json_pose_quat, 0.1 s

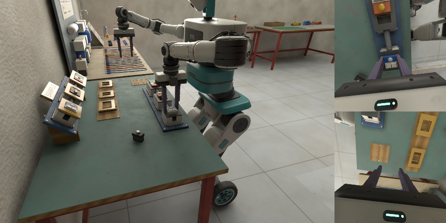R 428 -420 187, 0 0 -100, 100 -3 0, 62. L 325 183 76, 0 0 -100, -100 4 0, 45. Base. Camera 595 950 508, -27 -83 -49, -95 32 -1
{"right": {"position": [0.428, -0.420, 0.187], "rotation": [0.001, -0.719, -0.695, -0.001], "gripper": 0.062}, "left": {"position": [0.325, 0.183, 0.076], "rotation": [0.001, -0.695, 0.719, -0.001], "gripper": 0.045}, "base": [0.000, 0.000, 0.000]}

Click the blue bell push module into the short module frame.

{"right": {"position": [0.428, -0.419, 0.188]}, "left": {"position": [0.324, 0.184, 0.076], "gripper": 0.068}}
